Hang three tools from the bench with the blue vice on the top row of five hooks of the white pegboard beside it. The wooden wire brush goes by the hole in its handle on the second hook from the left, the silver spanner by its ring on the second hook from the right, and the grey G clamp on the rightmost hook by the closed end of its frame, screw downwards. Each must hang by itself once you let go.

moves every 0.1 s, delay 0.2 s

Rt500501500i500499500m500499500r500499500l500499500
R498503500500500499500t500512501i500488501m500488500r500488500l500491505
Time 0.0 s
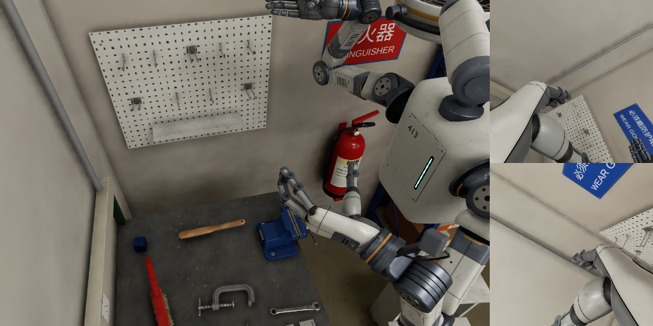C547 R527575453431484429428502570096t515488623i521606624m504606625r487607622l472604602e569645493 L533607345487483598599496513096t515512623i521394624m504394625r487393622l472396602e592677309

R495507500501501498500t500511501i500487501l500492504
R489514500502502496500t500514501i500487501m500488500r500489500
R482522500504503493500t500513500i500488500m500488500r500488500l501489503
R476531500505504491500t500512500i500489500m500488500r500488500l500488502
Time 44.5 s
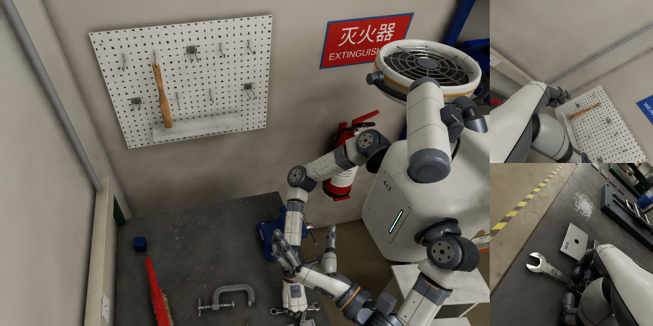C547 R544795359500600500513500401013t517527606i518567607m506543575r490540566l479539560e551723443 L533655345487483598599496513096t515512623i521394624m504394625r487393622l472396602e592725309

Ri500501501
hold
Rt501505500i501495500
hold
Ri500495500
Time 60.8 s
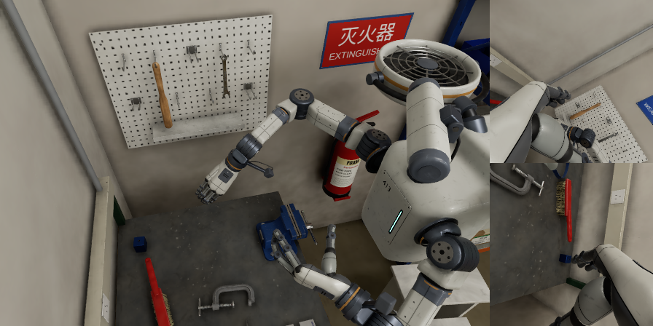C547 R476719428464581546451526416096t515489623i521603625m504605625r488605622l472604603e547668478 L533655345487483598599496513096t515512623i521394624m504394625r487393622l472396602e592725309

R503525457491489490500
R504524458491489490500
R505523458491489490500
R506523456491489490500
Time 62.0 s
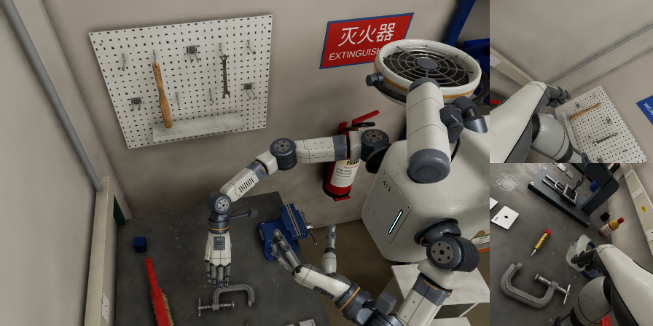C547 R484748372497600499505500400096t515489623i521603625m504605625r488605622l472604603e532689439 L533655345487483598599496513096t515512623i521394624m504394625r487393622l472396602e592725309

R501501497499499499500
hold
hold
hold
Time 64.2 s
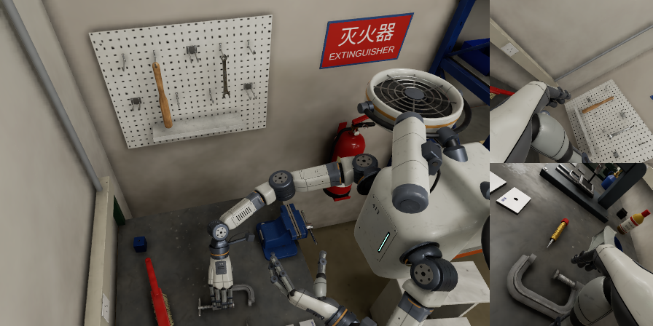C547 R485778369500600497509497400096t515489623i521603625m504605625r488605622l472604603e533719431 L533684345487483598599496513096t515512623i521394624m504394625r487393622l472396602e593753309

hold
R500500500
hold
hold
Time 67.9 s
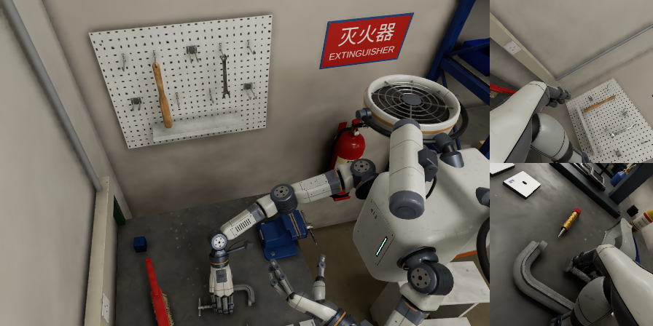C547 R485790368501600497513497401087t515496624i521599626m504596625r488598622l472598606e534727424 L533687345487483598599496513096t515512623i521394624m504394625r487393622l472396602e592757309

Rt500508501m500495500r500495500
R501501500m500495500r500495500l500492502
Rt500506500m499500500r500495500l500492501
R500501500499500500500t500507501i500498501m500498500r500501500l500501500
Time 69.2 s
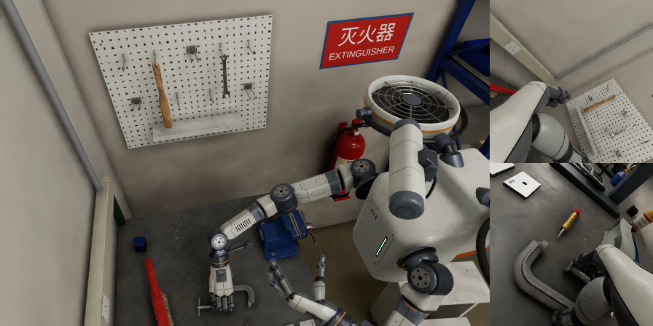C547 R485790368500600497513497401070t516505625i520593628m504588626r488590622l472591608e534727424 L533687345487483598599496513096t515512623i521394624m504394625r487393622l472396602e592757309

R501496499499500500500
R500488499
R499477498
R496466497498501502500
R492459494496502504500
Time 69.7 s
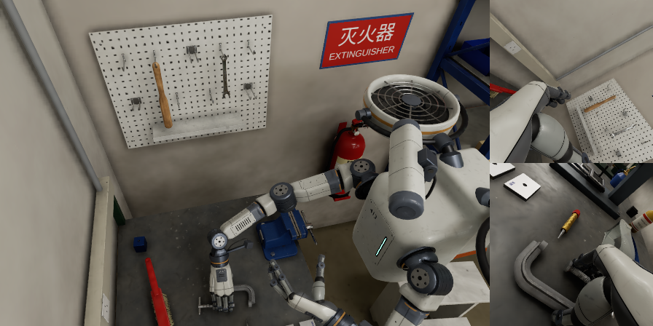C547 R485788368501600497513497401070t516505625i520593628m504589626r488589622l472591609e534726426 L533687345487483598599496513096t515512623i521394624m504394625r487393622l472396602e592757309

R486457490494504507500t499536494i501489501l500499500
R480457485491506510500
R475457481489507512500
R472457480487507514500t499537494m501486498l500501500e498487500
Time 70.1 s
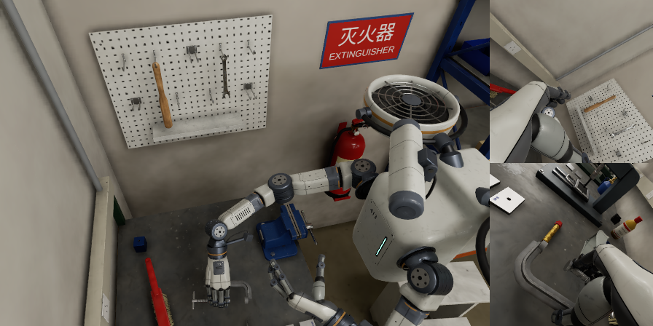C547 R482772365494599491510492401070t516505625i520593628m504588626r488589622l472591609e532720432 L533687345487483598599496513096t515512623i521394624m504394625r487393622l472396602e592757309

R473456480486508515500e497488501
R473454484486509514500e499491502
R474449487486509514500e499491502
R475447489486509514500t499537494i501491501m500487498l500498501e499490501
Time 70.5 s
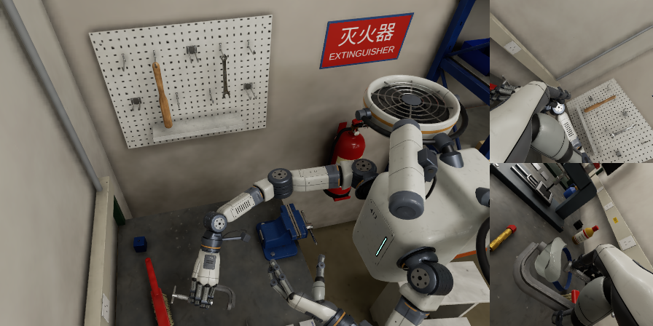C547 R469753356473593476502475403071t515504625i520592628m504588626r488589622l473593608e531715432 L533687345487483598599496513096t515512623i521394624m504394625r487393622l472396602e592757309

R477447492485508514500e499492501
R478444494485509514500e500493501
R481444497485509514500e499492502
R483444500485509513500e500491503
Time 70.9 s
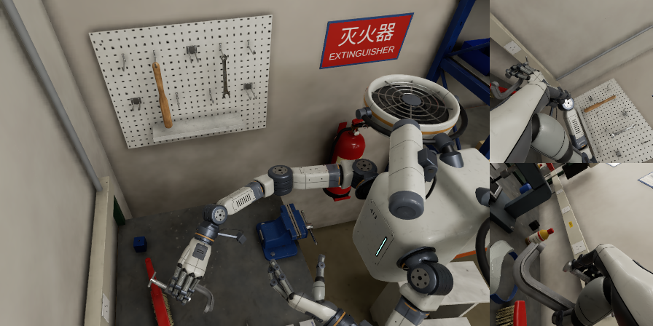C547 R457730350451578462497455411071t515504625i521592628m504588626r488589622l473592608e530711432 L533687345487483598599496513096t515512623i521394624m504394625r487393622l472396602e592757309

R484443505485509513500e501492504
R486442507484509513500e500493502
R488441510484509512500e500494501
R490443512485509512500e500492500
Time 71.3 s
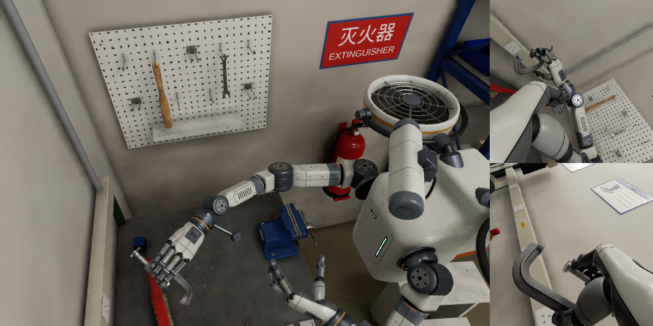C547 R449705350432557455497435424071t515504624i521592628m504588626r488589622l473592608e530708433 L533687345487483598599496513096t515512623i521394624m504394625r487393622l472396602e592757309

R493443515484509512500e499492501
R495445520484509511500e500493504
R496444524483509511500
R498444525483509512500
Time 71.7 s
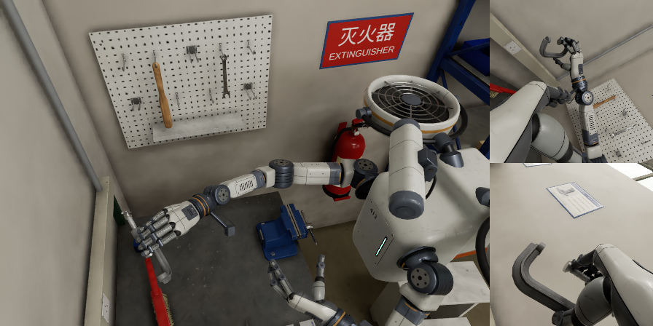C547 R444679355417533454501419441071t515504624i521592628m504588626r488589622l473592608e530704433 L533687345487483598599496513096t515512623i521394624m504394625r487393622l472396602e592757309

R501446527484509511500
R503449531483509511500e500496502
R505452534483510511500
R506455536483510510500
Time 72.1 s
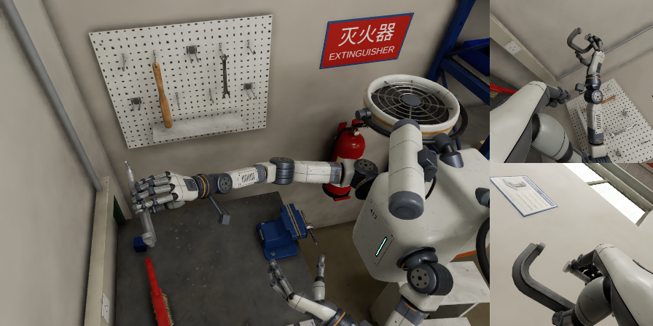C547 R442655367408507461508407463071t514504624i521592628m504587626r488589622l473592608e531701434 L533687345487483598599496513096t515512623i521394624m504394625r487393622l472396602e592757309

R508456538484509510500t501538494i501492501
R510458540483509510500
R511461542482510510500
R513466542483509509500
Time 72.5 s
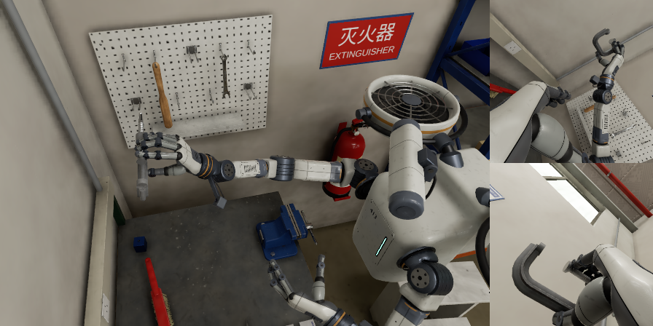C547 R444634383404485475519403485071t514504624i521591628m504587626r488589622l473592608e531700435 L533687345487483598599496513096t515512623i521394624m504394625r487393622l472396602e592757309

R515469544483509509500
R516471546483510509500
R517474546483510509500
R519478547483510509500t502539494
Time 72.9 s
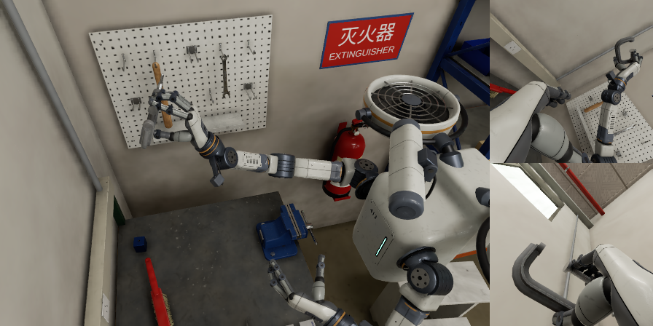C547 R449620400405469492531405505071t514504624i521591628m504587626r488589622l473592608e531698436 L533687345487483598599496513096t515512623i521394624m504394625r487393622l472396602e592757309

R519483547483509509500
R520487548482509508500e501495505
R521491547482510508500e501494504
R523493546482510508500e502496504
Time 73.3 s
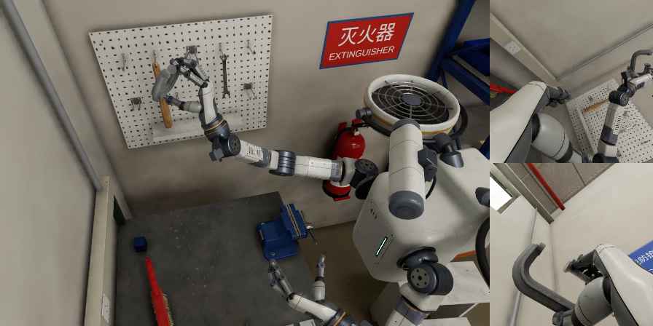C547 R458609425412457519547415525071t514504624i521591628m504587626r488589622l473592608e531696437 L533687345487483598599496513096t515512623i521394624m504394625r487393622l472396602e592757309

R523496545483510507500t503538494i501493501e501495504
R523500544482510507500
R523504543482510507500
R524508541482510507500
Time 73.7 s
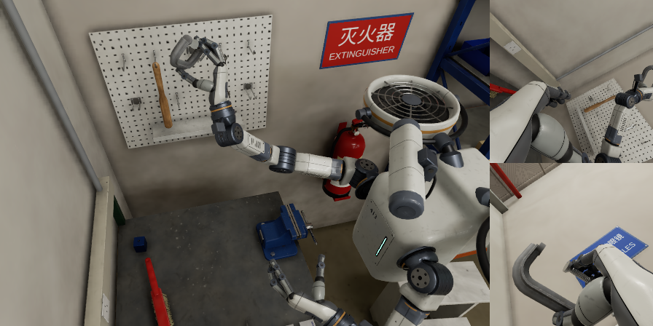C547 R468606447421456543560430539070t514504624i521591628m504587626r488589622l473592608e532694439 L533687345487483598599496513096t515512623i521394624m504394625r487393622l472396602e592757309

R525511541482511507500
R525513540482511507500
R525516537482510506500
R525519533482510505500
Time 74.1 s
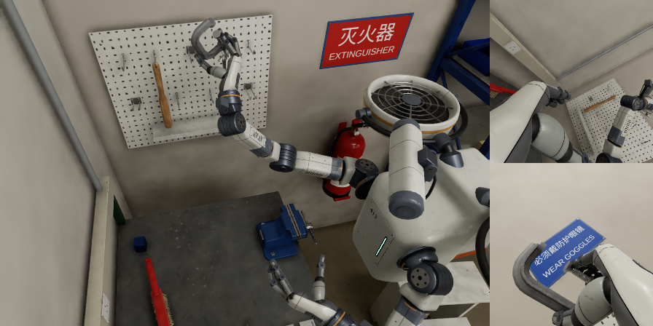C547 R479610466434463566573449545070t515504624i520592628m504588626r488589622l473592608e532694441 L533687345487483598599496513096t515512623i521394624m504394625r487393622l472396602e592757309

R524523530482511505500
R524525527482511505500e501498506
R523527525482511505500e502499507
R523527522483511505500
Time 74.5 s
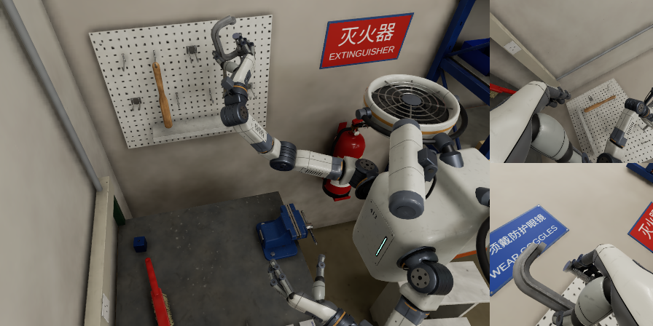C547 R490620482448479583584468544070t515504624i520592628m504588626r488589622l472592608e532694442 L533687345487483598599496513096t515512623i521394624m504394625r487393622l472396602e592757309

R523529519482512504500
R523531515482512503500e499501497
R521530512483511503500e498502492
R519529510484510503500e498502491
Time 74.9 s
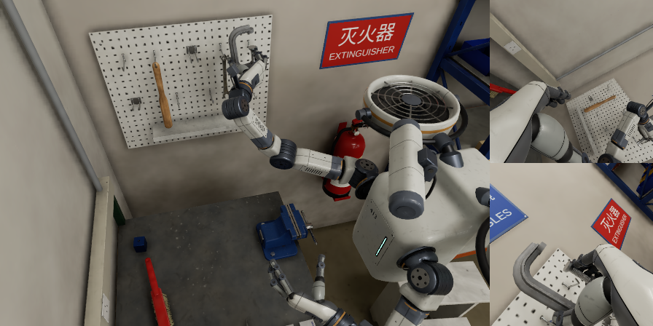C547 R501634493465500594593486535070t515504624i520592628m504588626r488589622l472592608e532694445 L533687345487483598599496513096t515512623i521394624m504394625r487393622l472396602e592757309

R516523507487509503500e499500492
R512516505490506502500e500500493
R507509503494504501500t504537495m500487498l500498501e501500497
R503503501e501501498
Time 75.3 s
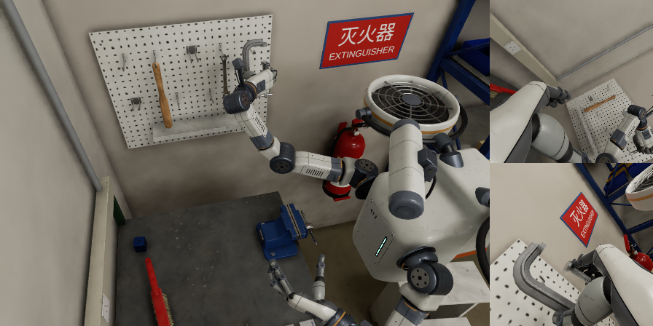C547 R509646497477519595597496524070t515505624i520592628m504588626r488589622l472592608e532695441 L533687345487483598599496513096t515512623i521394624m504394625r487393622l472396602e592757309

hold
hold
hold
Rt501537494l500498501
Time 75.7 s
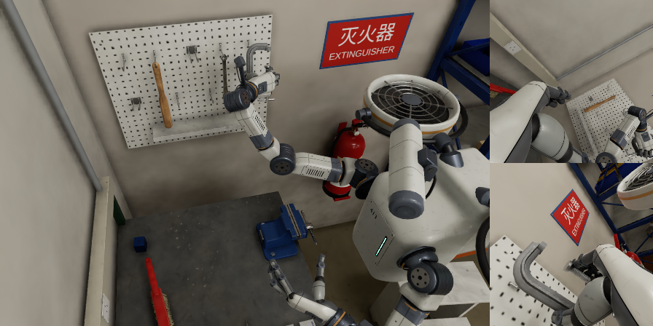C547 R511650498481526595598499520070t516505625i520593628m504588626r488589622l472591608e531695440 L533687345487483598599496513096t515512623i521394624m504394625r487393622l472396602e592757309

R500499500
R499499504501500500500
R498500509502500500500
R496502515504499501500e500507502
R495502519506499501500e499507505
R494502520507500502500e501508510
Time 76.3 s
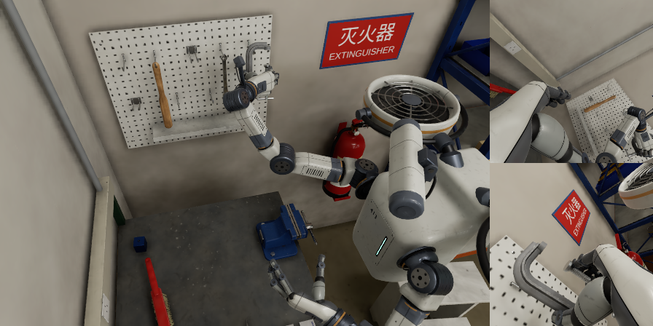C547 R511650500481525595598499520070t516505624i520593628m504588626r488589622l472592608e532696441 L533687345487483598599496513096t515512623i521394624m504394625r487393622l472396602e592757309

R494502521508500504500e501507512
R494502520508500505500t500537494r500495500l501498501
R494503518508500505500
R496505516506500504500
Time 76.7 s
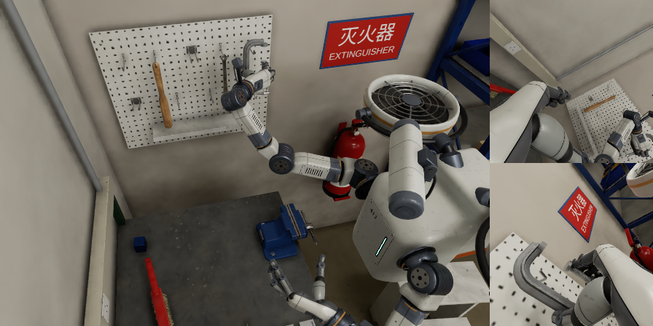C547 R508651509480514597598500520070t516505624i520593628m504588626r488589622l472592608e531699445 L533687345487483598599496513096t515512623i521394624m504394625r487393622l472396602e592757309

R498507514504500503500
R501509511502500501500
R501511509501500500500
R501509507
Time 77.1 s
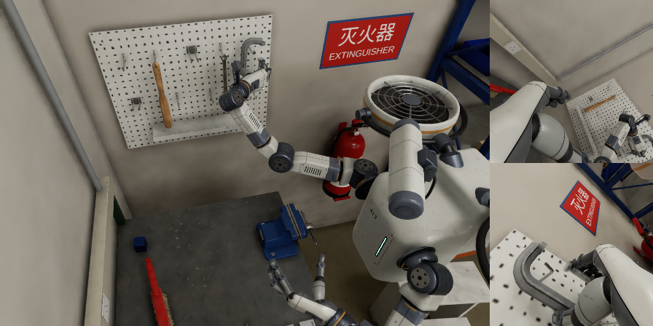C547 R506653517479504598598505520070t515505624i520593628m504588626r488589622l473591608e532702449 L533687345487483598599496513096t515512623i521394624m504394625r487393622l472396602e592757309

R501506504
R501502502
hold
hold
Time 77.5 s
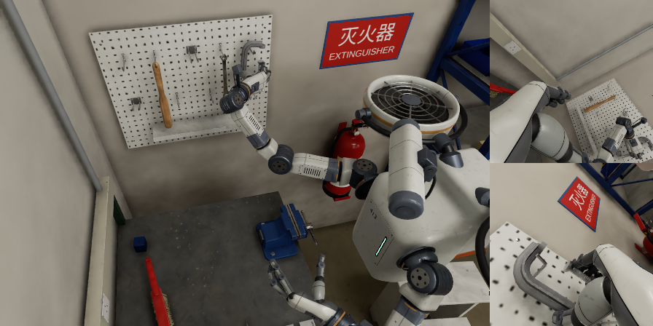C547 R506657520479503598598505520070t515505624i520593628m504588626r488589622l473591608e532706451 L533687345487483598599496513096t515512623i521394624m504394625r487393622l472396602e592757309

R501499499
hold
hold
hold
R500500499
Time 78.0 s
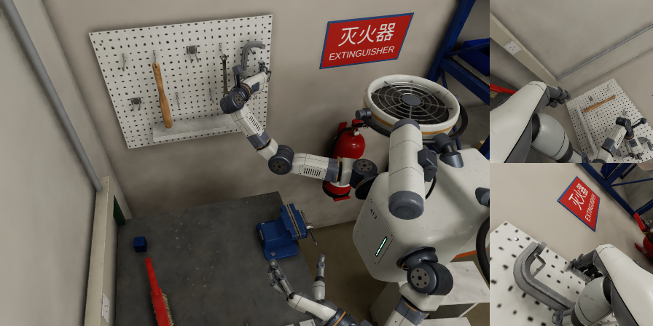C547 R506658520479503598598505520070t515505624i520593628m504588626r488589622l473591608e532707451 L533687345487483598599496513096t515512623i521394624m504394625r487393622l472396602e592757309

R500501499t499537494i502492501
R500503500
R500504500
R501504500
R501504500
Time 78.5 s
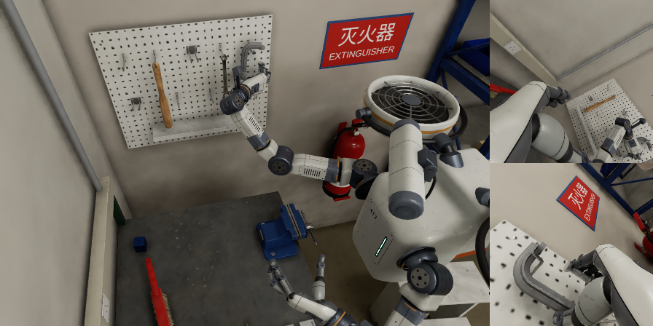C547 R506659520479503598598505520070t514505624i520593628m504588626r488589622l473591608e532707451 L533687345487483598599496513096t515512623i521394624m504394625r487393622l472396602e592757309

R500504500
R500499500
hold
Rt501537494i501493501l499498501
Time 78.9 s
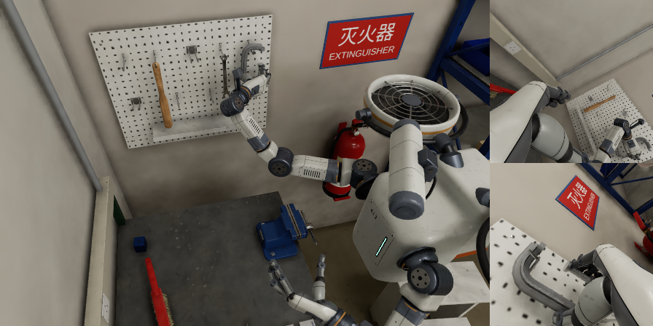C547 R506660520479503598598504521070t515505624i521592628m504588626r488589622l473591608e532709451 L533687345487483598599496513096t515512623i521394624m504394625r487393622l472396602e592757309

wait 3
Rt500527498i501495501m500491499r500496500l500498501
Rt500508500i500499500m500497499r500499500l500499500
R500500500500501501500t500499500i500502500m500501500r500501500l500501500
Rt500497500m500503500r500504500l500503499
Rt500495500i501503499m500507500r500507500l500506498
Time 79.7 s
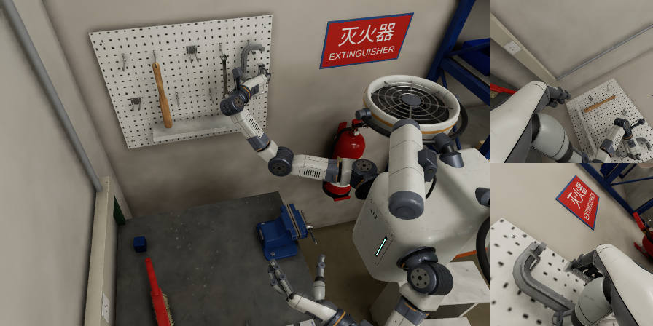C547 R506660520480503598598505520072t515503624i520592628m504588626r488589622l473591609e532709451 L533687345487483598599496513096t515512623i521394624m504394625r487393622l472396602e592757309

Rt500485498i501509498m500517499r500512500l500511495
Rt501487498i501513496m500513499l500508496
Rt501493499i501513496r500508500l499507496
R500500500i501507498
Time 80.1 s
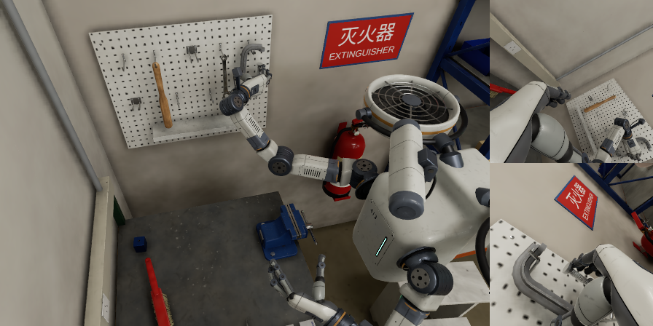C547 R506660520480503598598505519091t515492624i520596627m504601626r487600622l473599605e532708451 L533687345487483598599496513096t515512623i521394624m504394625r487393622l472396602e592757309

Rt500501501l499502499
hold
Ri500501500
R500500499i500498500
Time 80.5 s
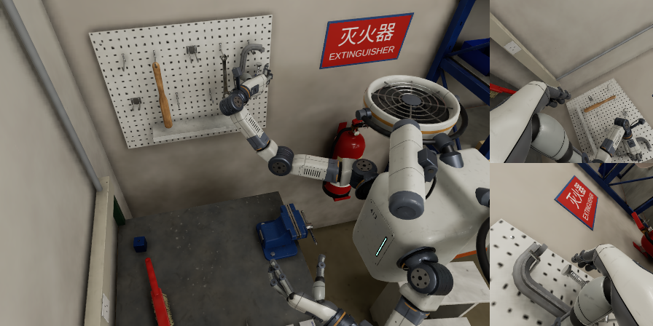C547 R506660520480503598598505520096t515489623i521605624m504605625r487605622l472604602e532708451 L533687345487483598599496513096t515512623i521394624m504394625r487393622l472396602e592757309

R501500497
R502500493i500499500
R503500487
R504500481
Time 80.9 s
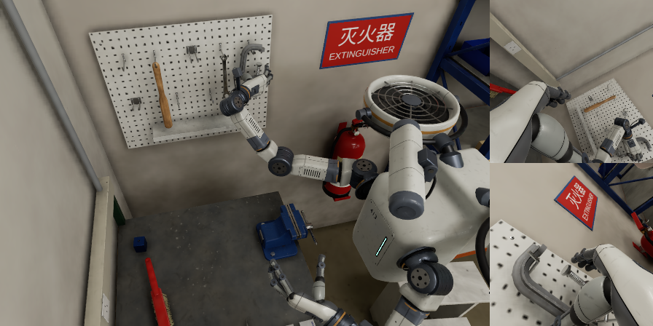C547 R506660520480503598598505520096t515489623i521603624m504605625r487605622l472604603e532708451 L533687345487483598599496513096t515512623i521394624m504394625r487393622l472396602e592757309

R506500474
R507500468
R507500465
R507499466
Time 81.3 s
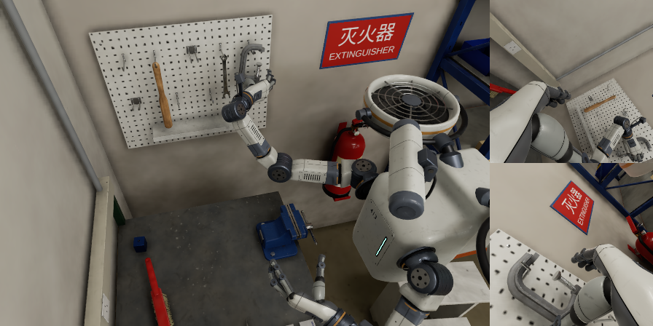C547 R509660510480503598598505520096t515489623i521604624m504605625r487605622l472603603e531712446 L533687345487483598599496513096t515512623i521394624m504394625r487393622l472396602e592757309

R506499475500500500500
R504500485
R502501493
R500500498
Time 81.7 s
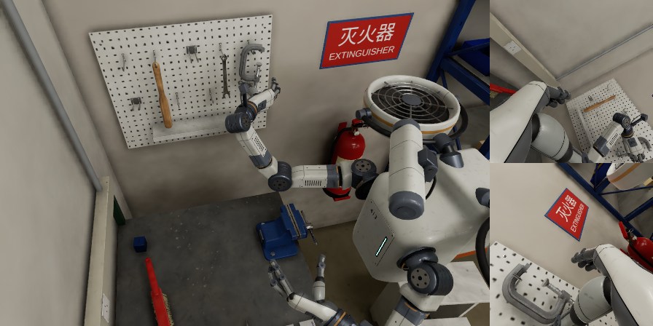C547 R511659497480503598598505520096t515489623i521604624m504605625r487605622l472603603e531715439 L533687345487483598599496513096t515512623i521394624m504394625r487393622l472396602e592757309

hold
hold
hold
hold
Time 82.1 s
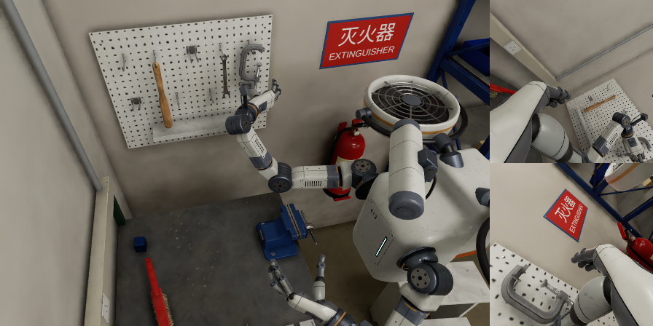C547 R512660496480503598598505520096t515489623i521604624m504605625r487605622l472603603e531716438 L533687345487483598599496513096t515512623i521394624m504394625r487393622l472396602e592757309

hold
hold
hold
hold
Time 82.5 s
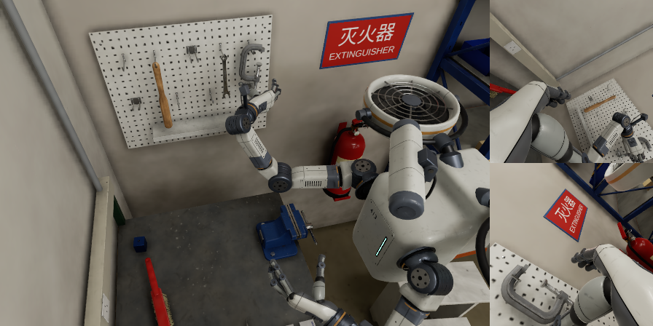C547 R512660496480503598598505520096t515489623i521604624m504605625r487605622l472603603e531716438 L533687345487483598599496513096t515512623i521394624m504394625r487393622l472396602e592757309

hold
